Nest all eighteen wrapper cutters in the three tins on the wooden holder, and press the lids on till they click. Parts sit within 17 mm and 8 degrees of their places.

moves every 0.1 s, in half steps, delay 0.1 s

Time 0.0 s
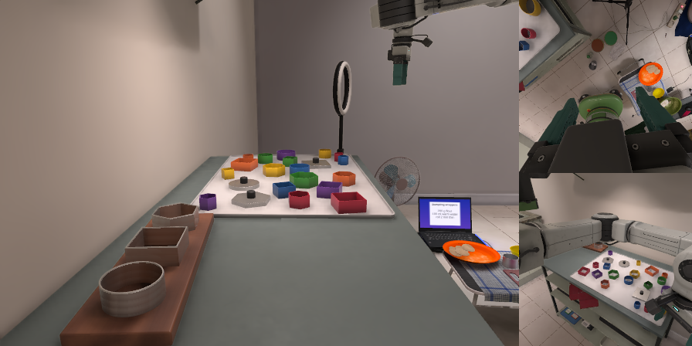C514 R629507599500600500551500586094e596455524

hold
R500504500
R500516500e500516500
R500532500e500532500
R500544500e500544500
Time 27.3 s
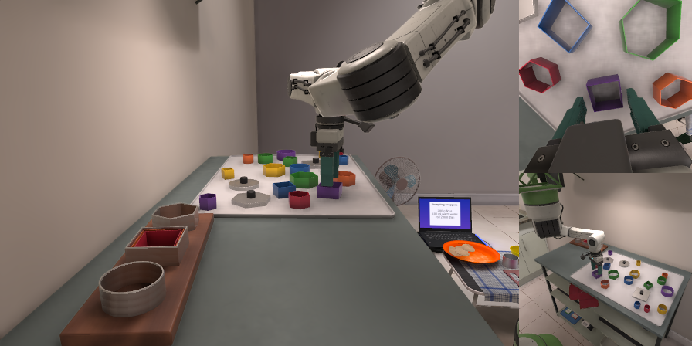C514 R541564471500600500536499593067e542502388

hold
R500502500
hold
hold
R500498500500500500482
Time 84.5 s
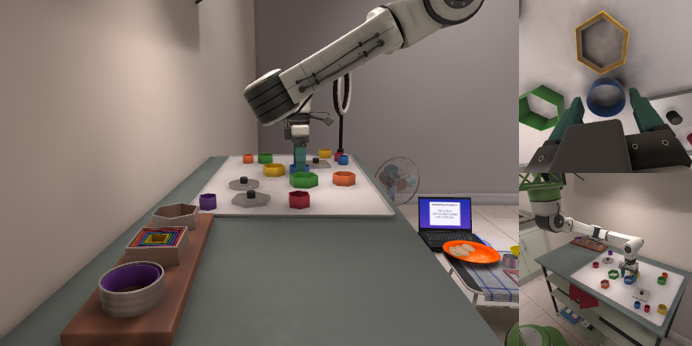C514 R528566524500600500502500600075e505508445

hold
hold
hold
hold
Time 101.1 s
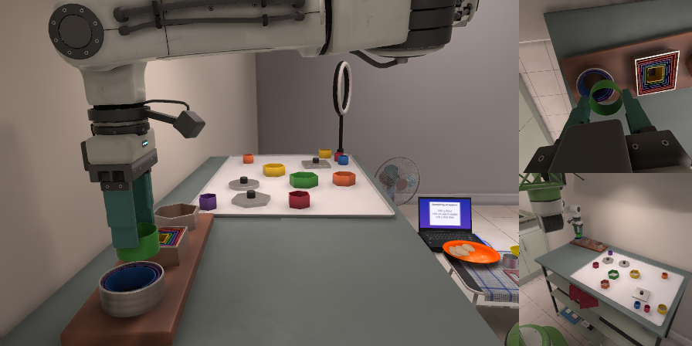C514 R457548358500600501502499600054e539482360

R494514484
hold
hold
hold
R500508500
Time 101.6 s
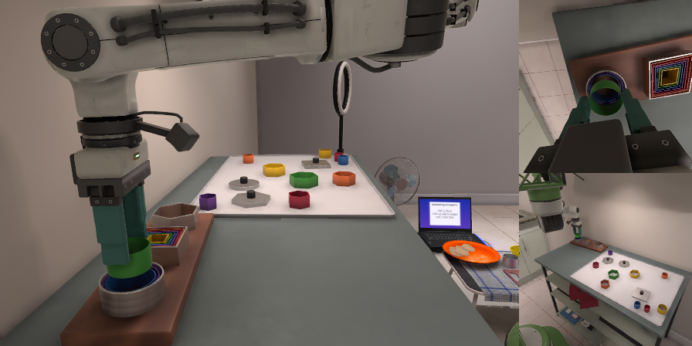C514 R456550355500600500502500600054e538483361

R500518500
R500522500e497504503
R500522500
R500520500
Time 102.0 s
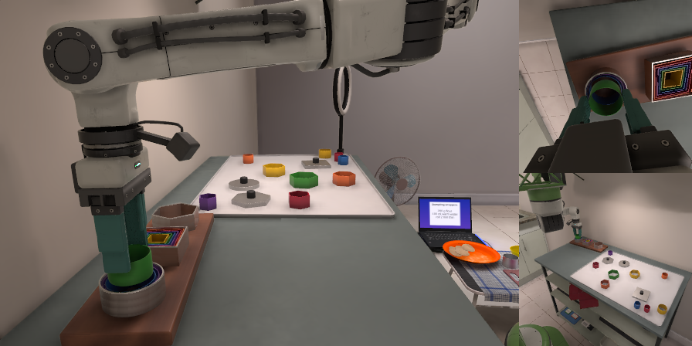C514 R456553355500600500502500600054e538484362

R501522502
R500516500
R500512500
hold
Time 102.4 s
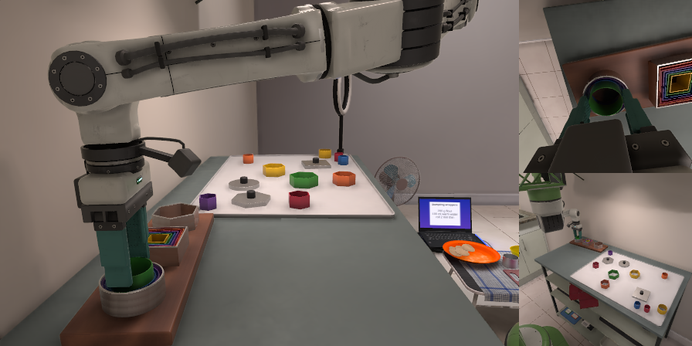C514 R456558355500600500502500600054e537486362

hold
hold
R500500500500500500510
R500500500500500500506
hold
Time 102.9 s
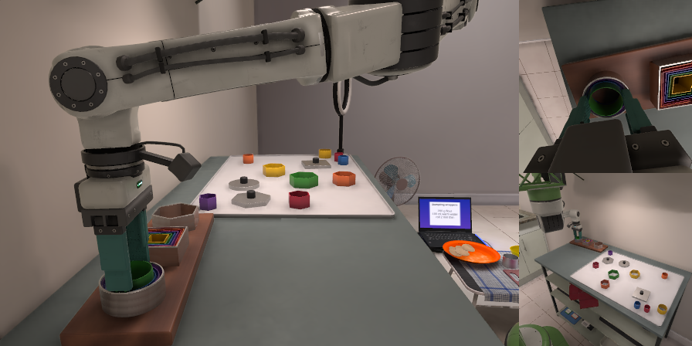C514 R456558355500600500502500600054e537486362

hold
hold
hold
R501486504
R504462510
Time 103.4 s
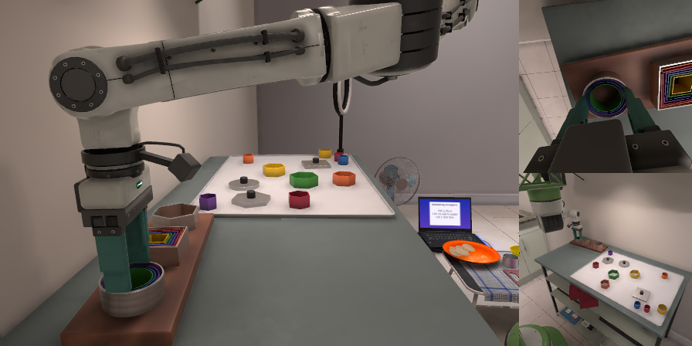C514 R456557356500600500502500600060e538486362

R514452528
R526462557
R537480585e531494481
R543492598e531500484
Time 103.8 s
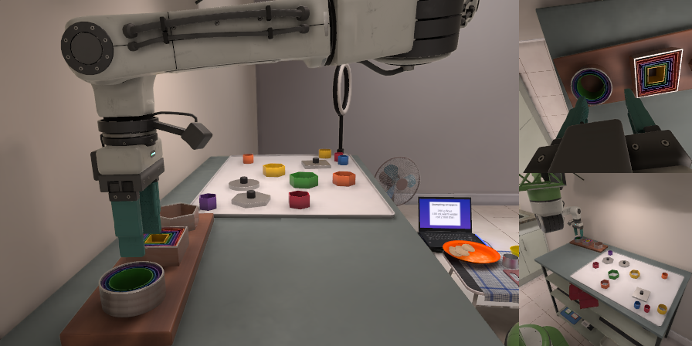C514 R461550367499600500502500600060e543483358

R549498604e525508489
R548500607e519512494
R547500605e510512499
R546502606e500510503
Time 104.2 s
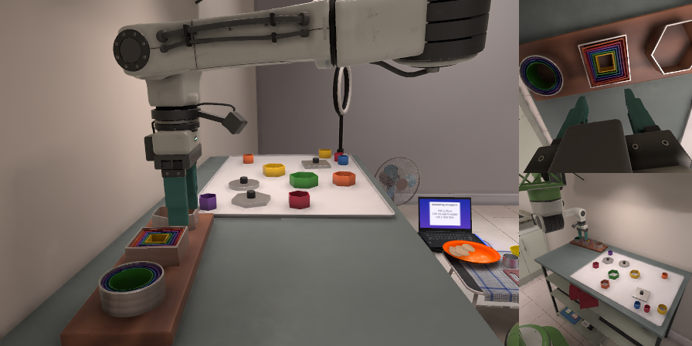C514 R471549389499600500502501600060e547485357

R547502608
R548500607
R547498605
R547500605e473514518
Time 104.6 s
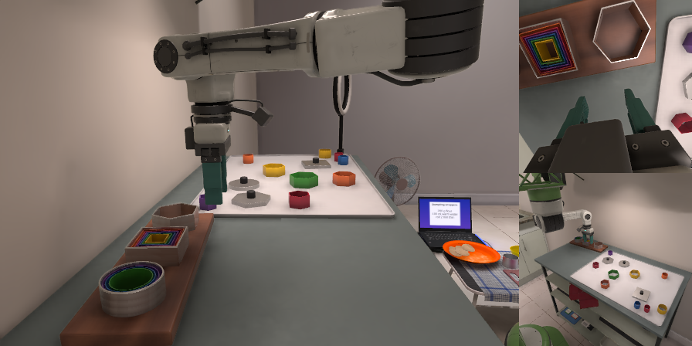C514 R481550411499600500502500600060e545488359

R547500605e466514525
R546500604e461516529
R547500605e455520537
R547500605e449518542
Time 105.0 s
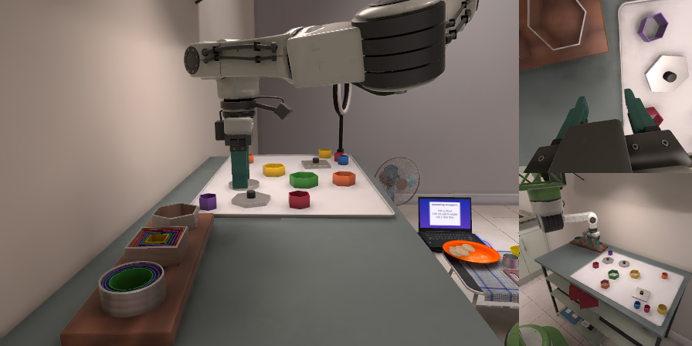C514 R491550434500600500502500600060e537492365

R547500605
R546500604
R546500606
R547500605
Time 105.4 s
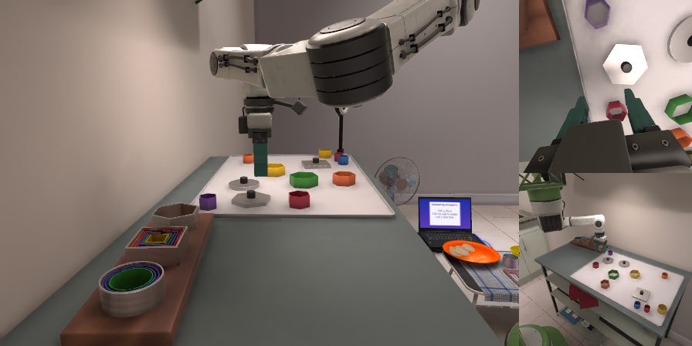C514 R501550456500600500502500600060e525497377

R547500605e439520583
R546498604e442516588
R547500605e444512597
R547500605e440490604
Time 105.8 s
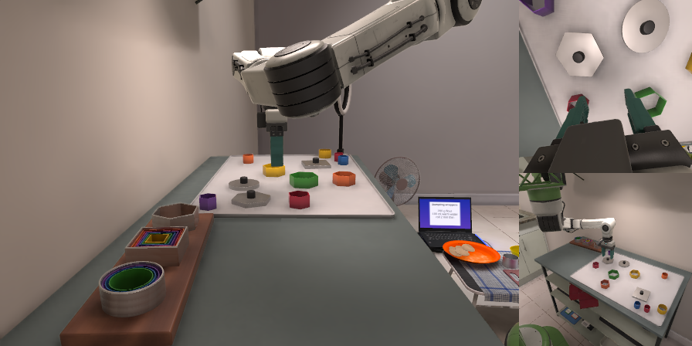C514 R511550478500600500502500600060e512500396

R547500605e445488610
R546498604e459500614
R547500605e473512617
R546500604e482512619
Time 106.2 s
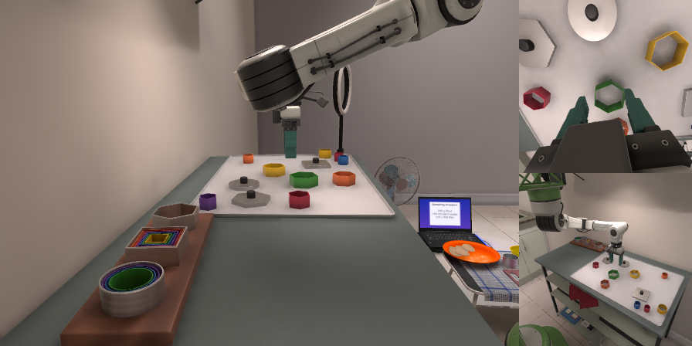C514 R521550501500600500502500600060e502500421

R546500604e490508618
R547500605e498504619
R547500605e505502618
R547500605e511500613
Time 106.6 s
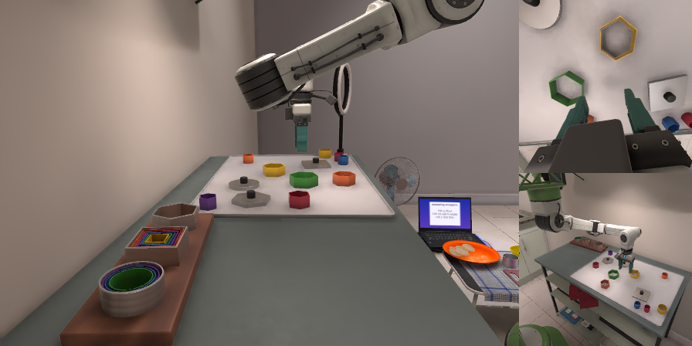C514 R531550523500600500502500600060e502501447

R546500604e520496613
R546498604e526492611
R547498605e531490608
R547500605e539488605
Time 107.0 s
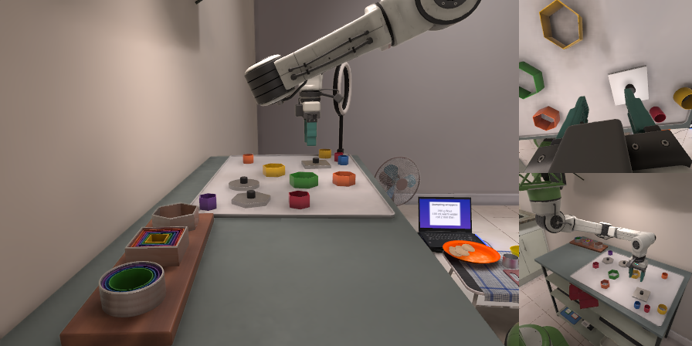C514 R541550546500600500502500600060e507499471

R546500604e544484602
R544500605e550484597
R544500605e558482596
R544502605e564480591
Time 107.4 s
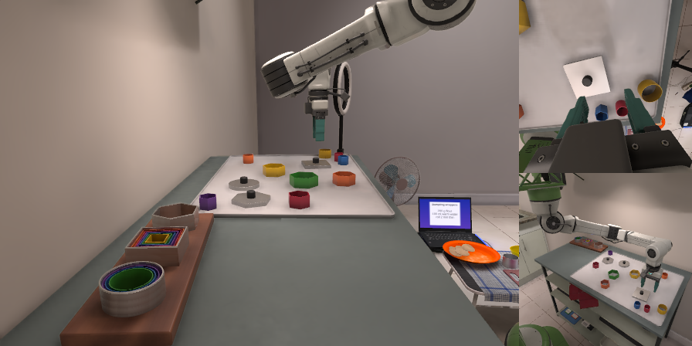C514 R551550568500600499502501600060e518496493

R541514595e566484581
R532532579e564498564
R521542554e551512540
R510542526
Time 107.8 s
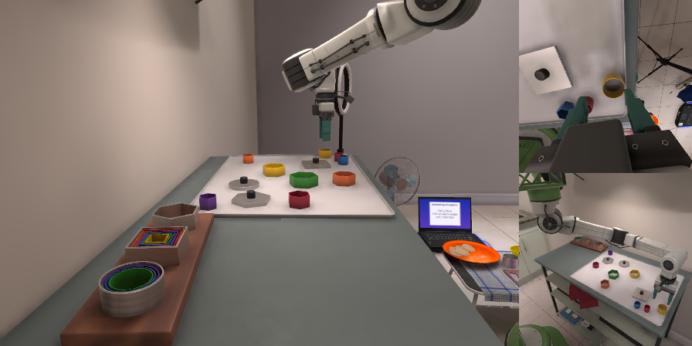C514 R559556585500600499502501600060e532495507

R501530510
R497516503
hold
hold
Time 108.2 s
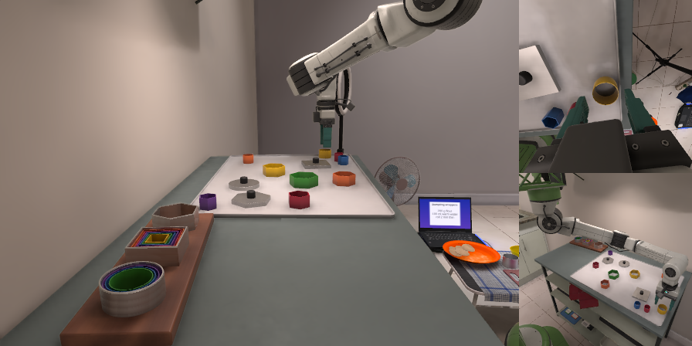C514 R559560586500600500502500600060e534497507

hold
hold
R500512500
R498524501
R498526501
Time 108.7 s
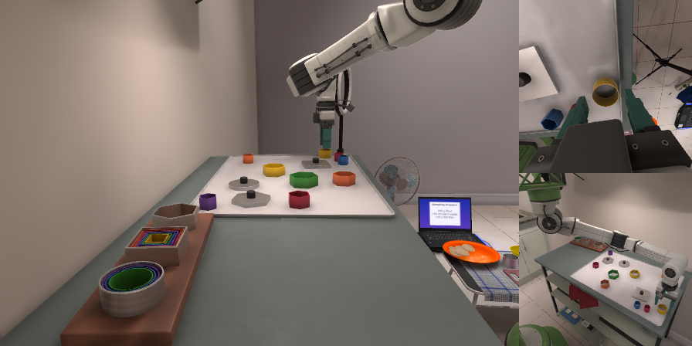C514 R559563586500600500502500600060e534498507

R500518500
hold
hold
hold
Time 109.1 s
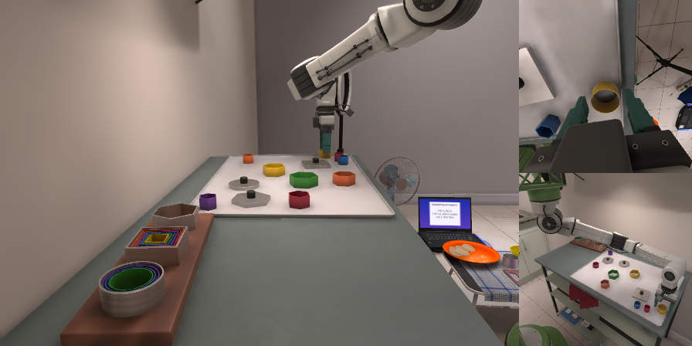C514 R559565586500600500502500600060e535499507

R500500500500500500482
hold
hold
hold
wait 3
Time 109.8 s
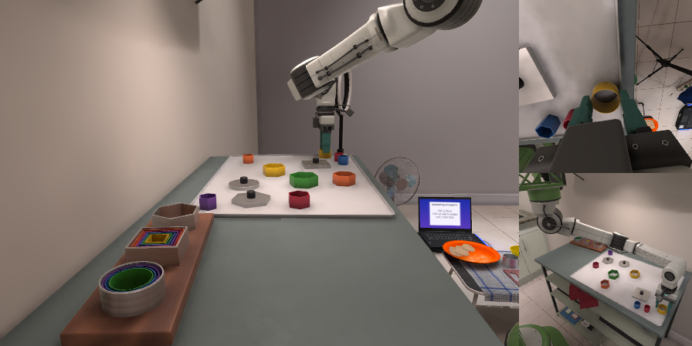C514 R559565586500600500502500600046e535499507

hold
R500494500500500500494
R500474500
R499448498
R495428488
R489422475
